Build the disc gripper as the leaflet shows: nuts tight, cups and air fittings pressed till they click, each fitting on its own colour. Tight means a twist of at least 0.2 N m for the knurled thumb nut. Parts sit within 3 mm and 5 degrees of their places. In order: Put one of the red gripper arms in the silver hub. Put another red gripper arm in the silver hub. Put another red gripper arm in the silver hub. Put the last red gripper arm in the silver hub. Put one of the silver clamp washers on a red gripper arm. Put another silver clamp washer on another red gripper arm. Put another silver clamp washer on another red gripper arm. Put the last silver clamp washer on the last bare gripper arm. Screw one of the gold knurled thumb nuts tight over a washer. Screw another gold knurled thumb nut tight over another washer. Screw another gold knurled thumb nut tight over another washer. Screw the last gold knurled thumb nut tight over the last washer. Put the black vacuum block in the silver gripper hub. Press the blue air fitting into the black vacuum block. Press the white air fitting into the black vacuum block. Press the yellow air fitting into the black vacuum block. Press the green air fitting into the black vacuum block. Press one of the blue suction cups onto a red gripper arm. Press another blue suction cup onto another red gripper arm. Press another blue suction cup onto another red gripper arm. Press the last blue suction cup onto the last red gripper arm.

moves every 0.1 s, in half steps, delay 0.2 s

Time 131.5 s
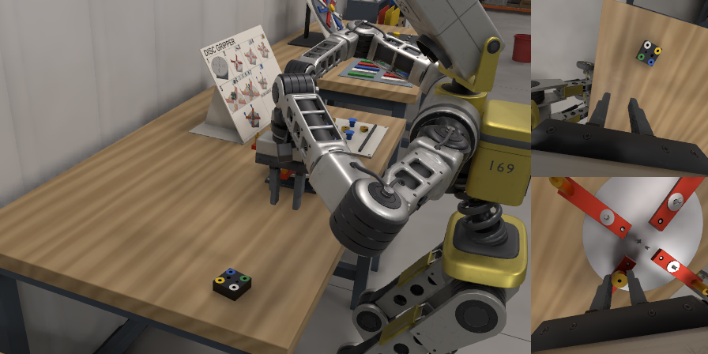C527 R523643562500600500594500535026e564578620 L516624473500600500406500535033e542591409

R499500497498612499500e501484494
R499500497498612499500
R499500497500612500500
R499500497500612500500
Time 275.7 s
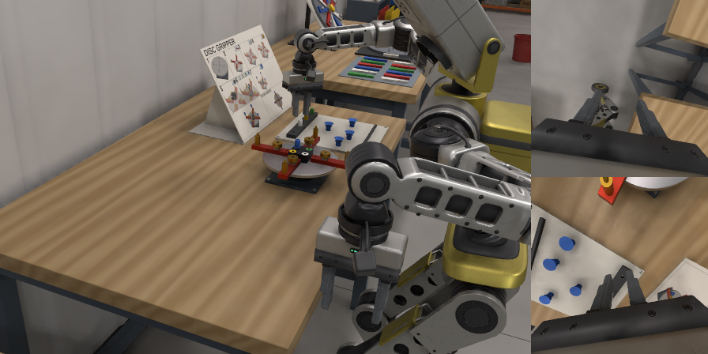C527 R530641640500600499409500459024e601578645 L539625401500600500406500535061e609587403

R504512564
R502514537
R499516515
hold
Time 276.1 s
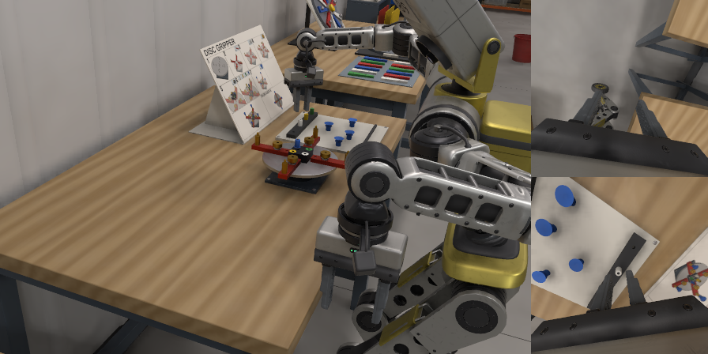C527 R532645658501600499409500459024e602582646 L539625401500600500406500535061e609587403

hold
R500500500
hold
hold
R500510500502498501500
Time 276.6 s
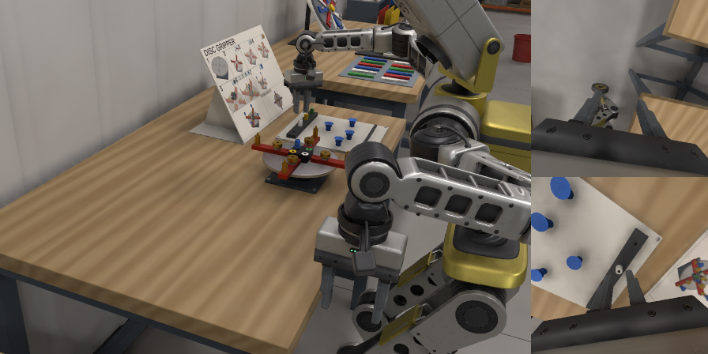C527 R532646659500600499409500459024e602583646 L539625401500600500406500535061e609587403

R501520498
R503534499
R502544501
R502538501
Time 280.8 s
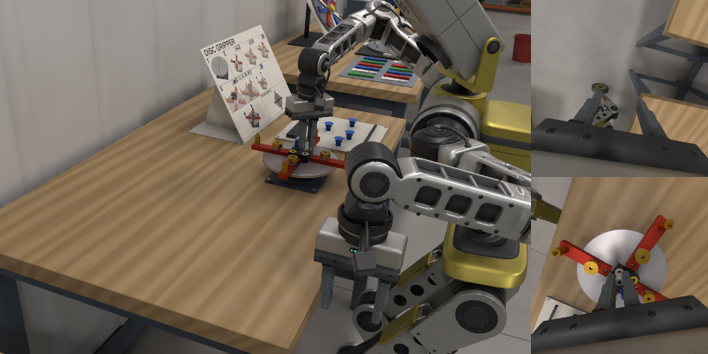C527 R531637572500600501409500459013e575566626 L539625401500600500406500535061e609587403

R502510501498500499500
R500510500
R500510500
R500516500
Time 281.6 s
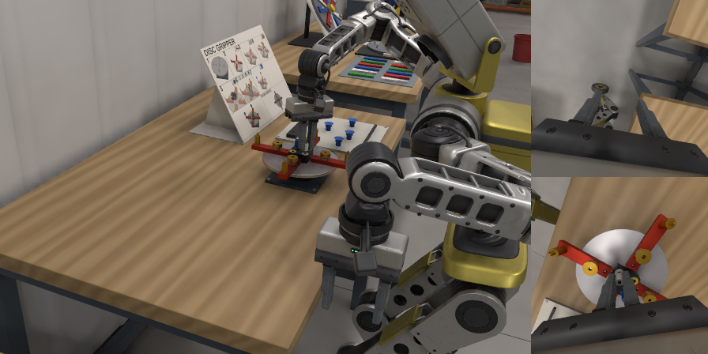C527 R531639572499600499409499459013e575567627 L539625401500600500406500535061e609586403

R497528501
hold
R499512502
R499508502
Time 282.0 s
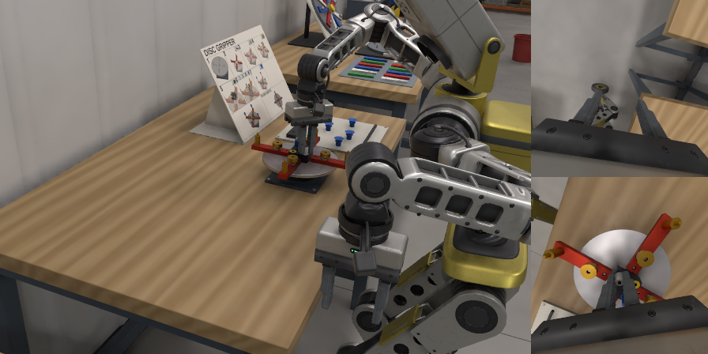C527 R531641572500600499409499459013e575568627 L539625401500600500406500535061e609587403

R499502502
R499500502
hold
hold
R499500502500500500511 L500500500
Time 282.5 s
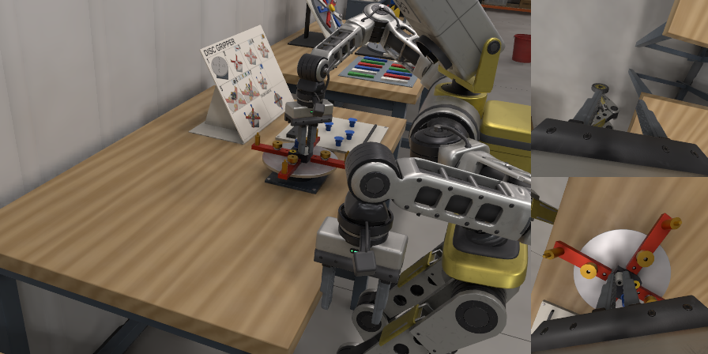C527 R531641572500600499409500459013e575568627 L539625401500600500406500535061e609587403

hold
hold
hold
R500494500
R499482502
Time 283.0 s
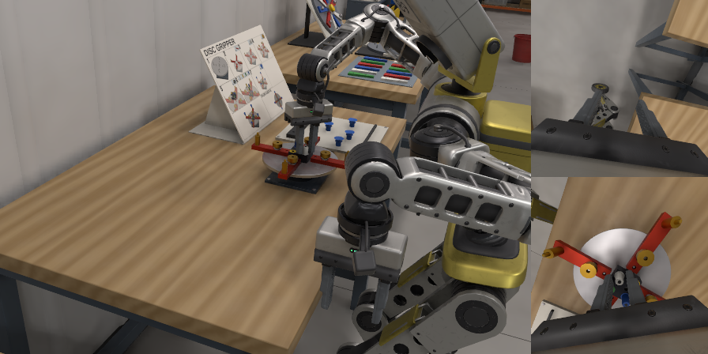C527 R531641572500600499409500459024e575569627 L539625401500600500406500535061e609587403

R499470511
R503464526
R504468549
R505482574
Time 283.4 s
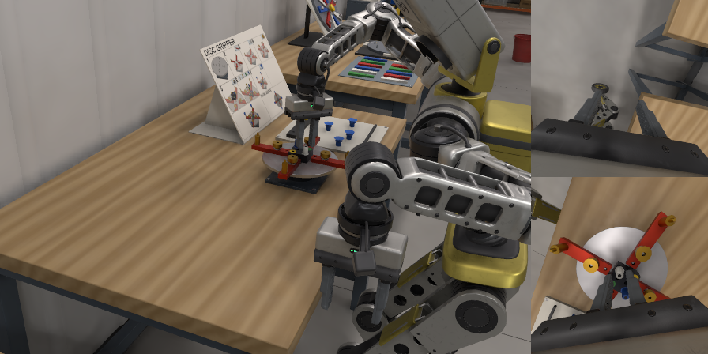C527 R531637574500600499409500459024e576567628 L539625401500600500406500535061e609587403

R505492597
R506496613
R509496621e566516538
R508500623
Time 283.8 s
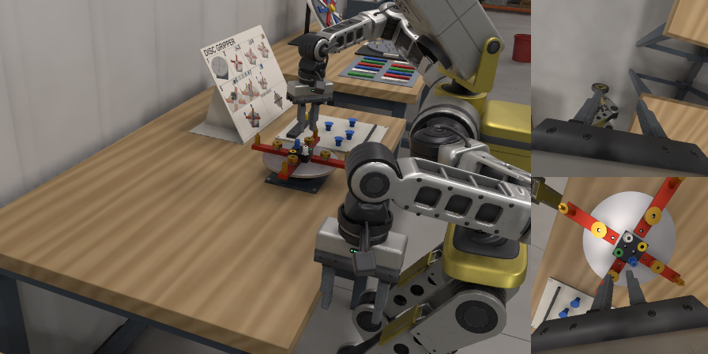C527 R532633591500600499409499459024e586568636 L539625401500600500406500535061e609587403

R508506623
R509514621503500499500
R507518620
R505522619
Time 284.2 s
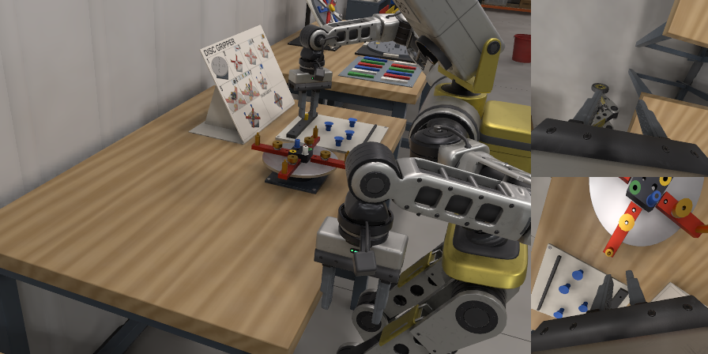C527 R534634618500600499409499459024e600573643 L539625401500600500406500535061e609587403

R507524620e524516510
R510526619
R508524618
R507524615
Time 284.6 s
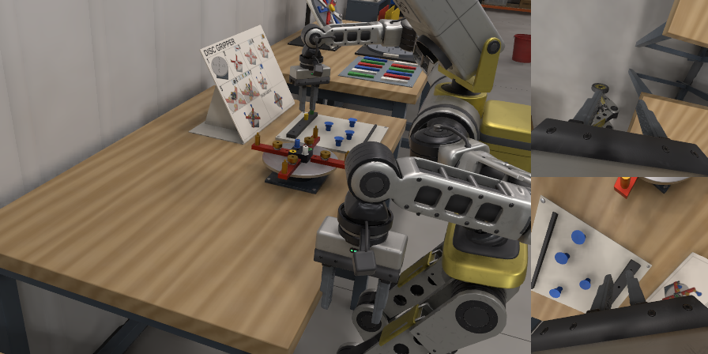C527 R535638644500600499409500459024e607578647 L539625401500600500406500535061e609587403

R503520600
R503516580
R500514554504498502500
R499516529
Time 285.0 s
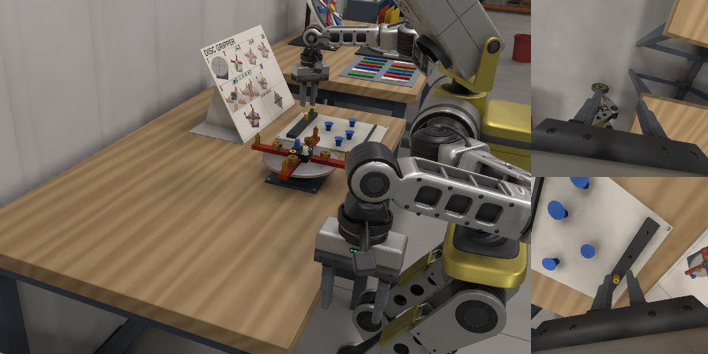C527 R537643667501600499409500459024e606582647 L539625401500600500406500535061e609586403

R499514511502500501500
hold
hold
hold
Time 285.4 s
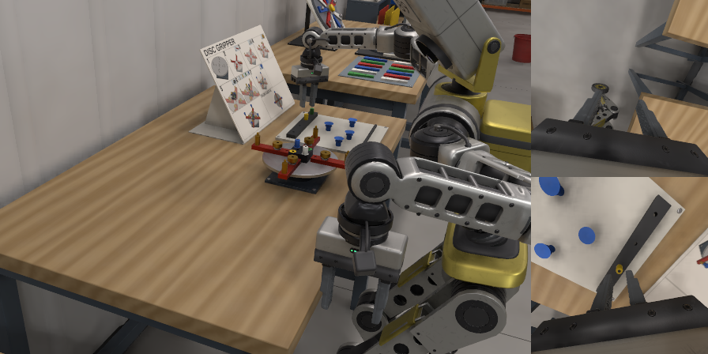C527 R537646673500600500409500459024e604584647 L539625401500600500406500535061e609586403

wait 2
R500510500
R500522500
R500536500
R500544500
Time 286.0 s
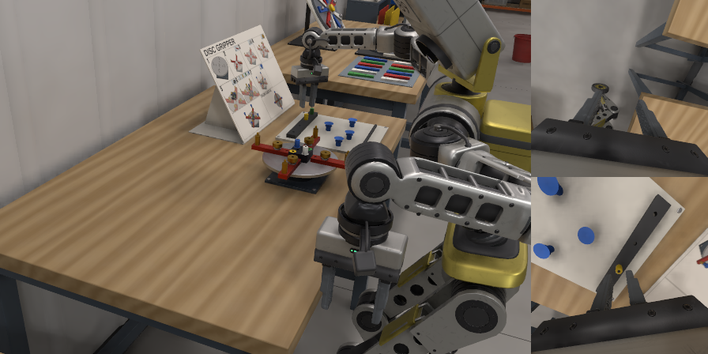C527 R537647673500600500409500459024e604584647 L539625401500600500406500535061e609586403

R500536500
R500524500500500500496
hold
R500504500500500500480
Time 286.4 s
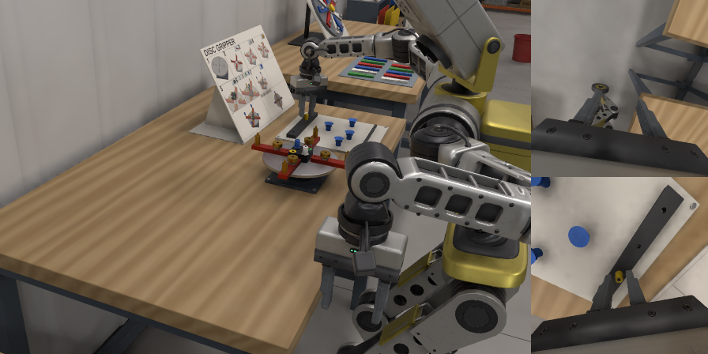C527 R537655673500600500409500459024e603587647 L539625401500600500406500535061e609586403

hold
hold
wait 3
R500486500
R499470497
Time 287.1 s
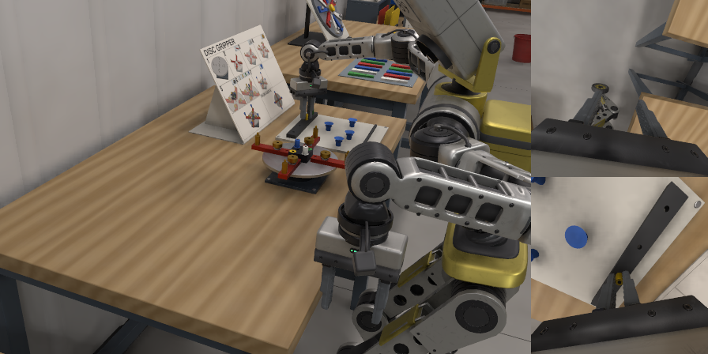C527 R537656673500600500409500459013e603588647 L539625401500600500406500535061e609586403

R499452488e505474498
R496442473
R493450447
R489466423
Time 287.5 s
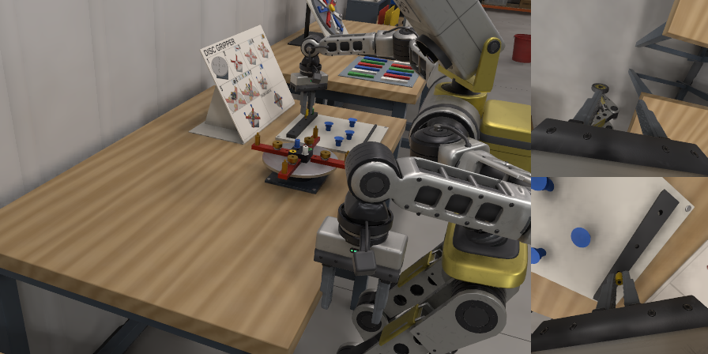C527 R537650672500600500409500459013e604585647 L539625401500600500406500535061e609586403

R485474401
R482474384
R482476375498500499500
R483478373e475474487
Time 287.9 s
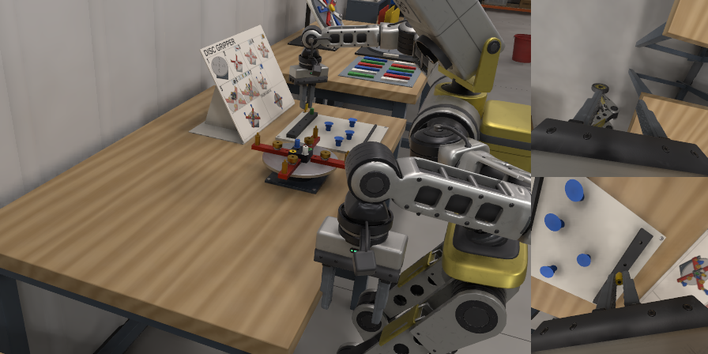C527 R535642656500600501409500459013e606581647 L539625401500600500406500535061e609587403

R480476374
R480476374
R480478374
R480478374
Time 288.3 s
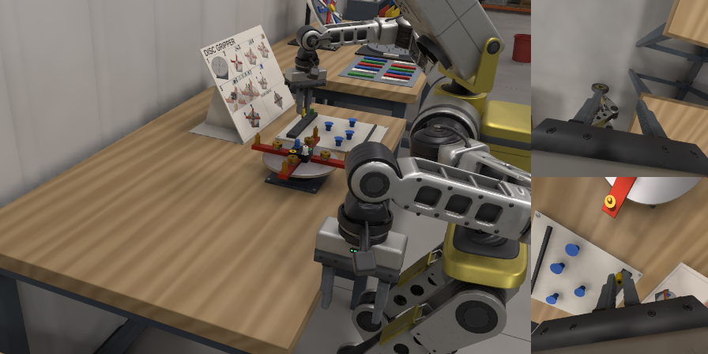C527 R531636629500600501409500459013e601576644 L539625401500600500406500535061e609587403

R482478375e441468461
R482480375e438466453
R483486382e438470449
R484496394
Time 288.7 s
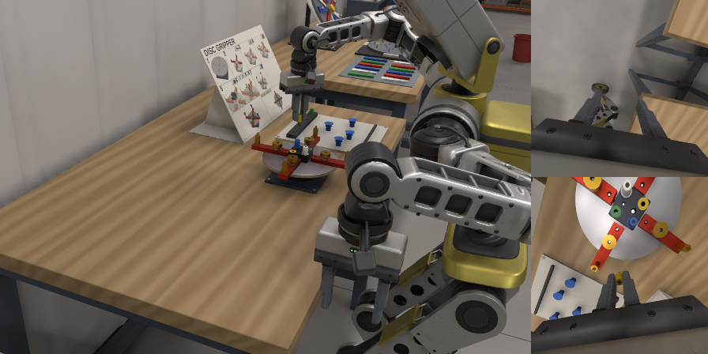C527 R527631602500600500409500459013e589570637 L539625401500600500406500535061e609587403

R488512418
R492526445
R494532472
R496530489
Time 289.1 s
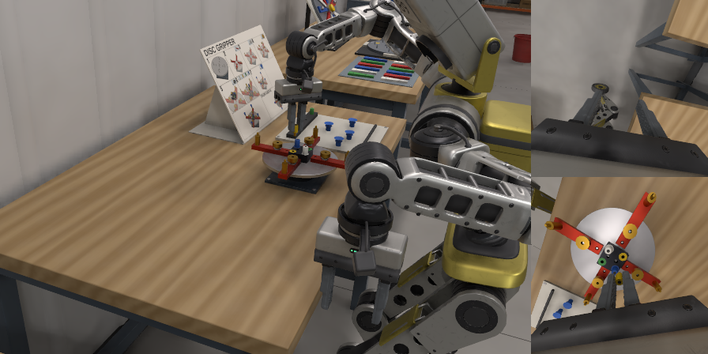C527 R524631579500600501409501459013e577565627 L539625401500600500406500535061e609587403

R499518497
hold
hold
hold
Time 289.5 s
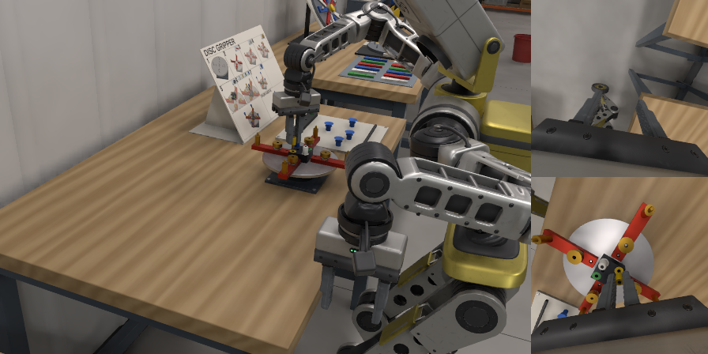C527 R523636575500600500409500459013e573567625 L539625401500600500406500535061e609587403

hold
R502502501
R502508501
R502510501
R500510500
R500510500
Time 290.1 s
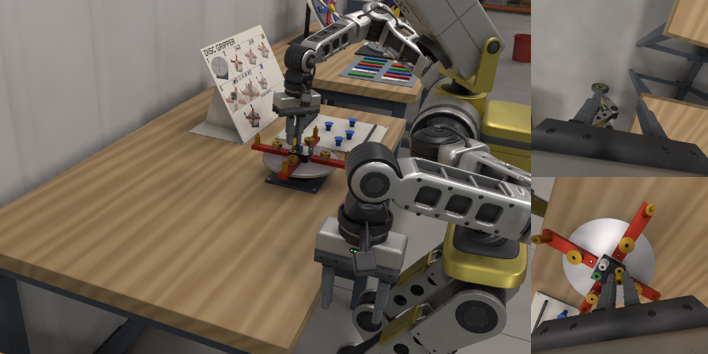C527 R523637575500600500409500459013e573568625 L539625401500600500406500535061e609587403

R500510500
R500512500
R500514500
R500510500
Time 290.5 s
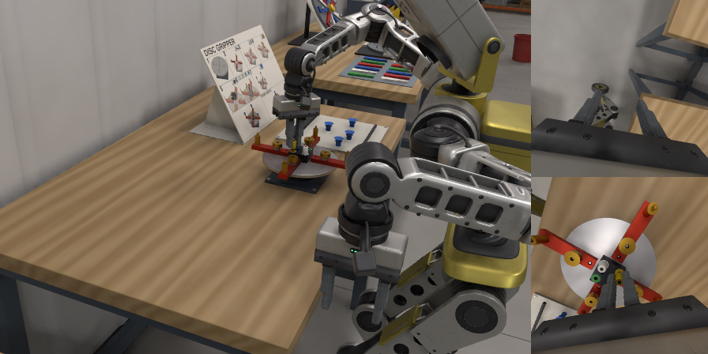C527 R523639575500600500409500459013e573568625 L539625401500600500406500535061e609587403

R500510500
R500510500
R500514500
R500518500
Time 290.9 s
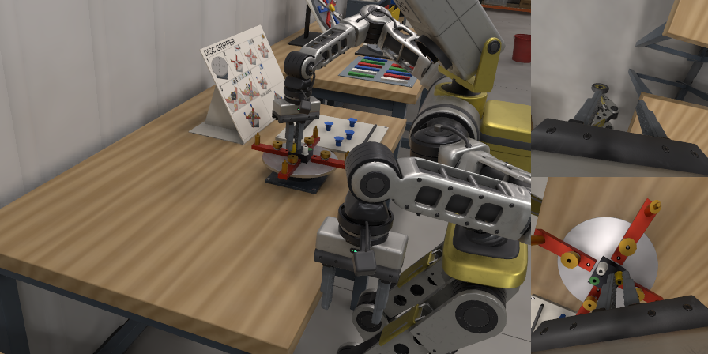C527 R523641575500600500409500459013e572569625 L539625401500600500406500535061e609587403

R502524501
R502522501
R502518501
R502512501
R502506501
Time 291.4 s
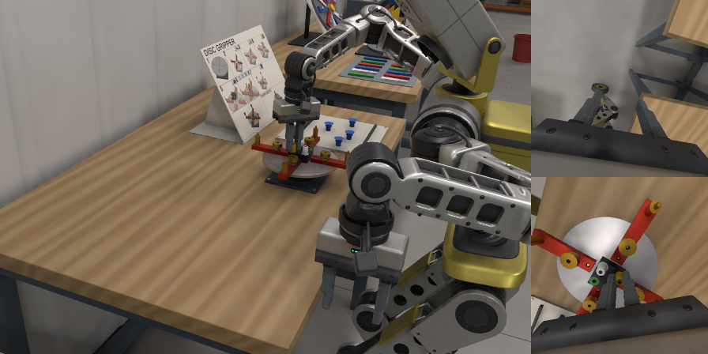C527 R523641575499600500409499459013e572569625 L539625401500600500406500535061e609586403

R500504500
hold
hold
R500500500
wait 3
R500500500500500500511
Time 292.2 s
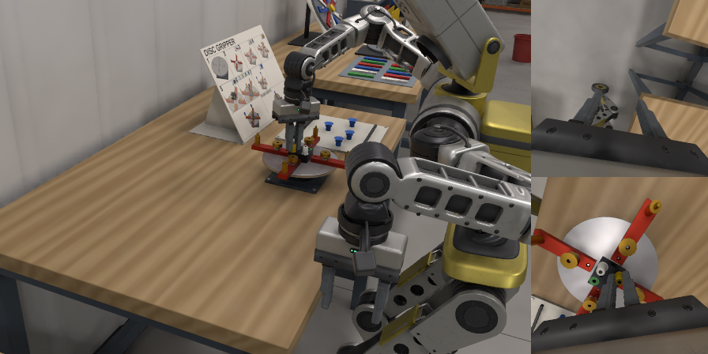C527 R523641575500600500409500459013e572569625 L539625401500600500406500535061e609587403

hold
hold
hold
R500496500
R501486503
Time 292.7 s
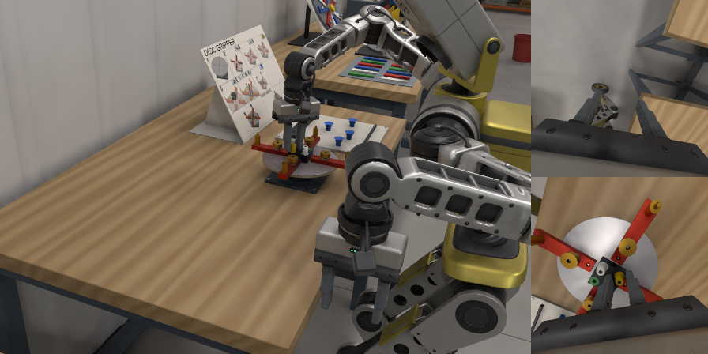C527 R523641575500600500409500459024e572569625 L539625401500600500406500535061e609587403

R502474510
R504466524
R508466542
R512478569
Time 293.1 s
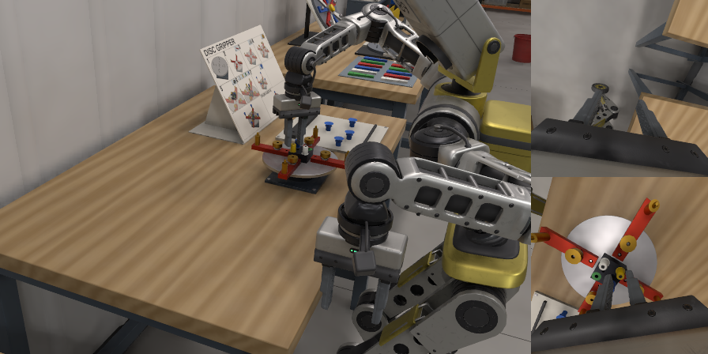C527 R524637577500600500409500459024e574568626 L539625401500600500406500535061e609587403

R517490591
R520496608
R520498615
R521502618
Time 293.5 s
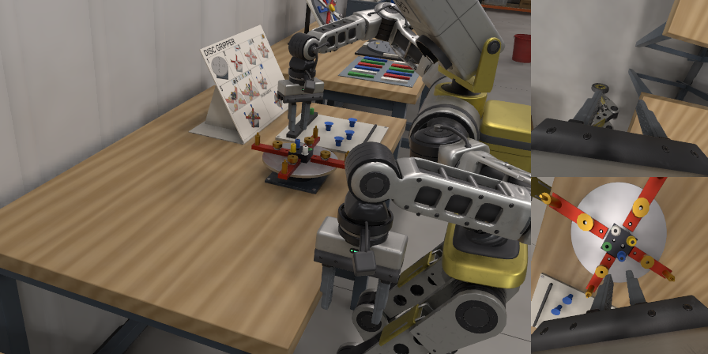C527 R526633593500600500409500459024e583568633 L539625401500600500406500535061e609587403

R521508618e563518531
R521514618
R521516618
R521518618
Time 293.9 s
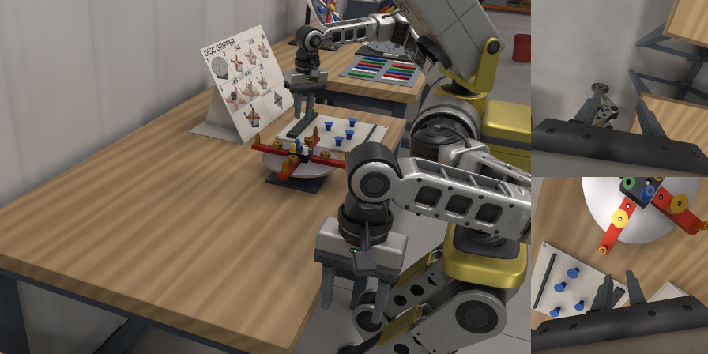C527 R531634619500600499409500459024e597573642 L539625401500600500406500535061e609587403

R521520618
R521520618
R521518618e517512506
R520518617
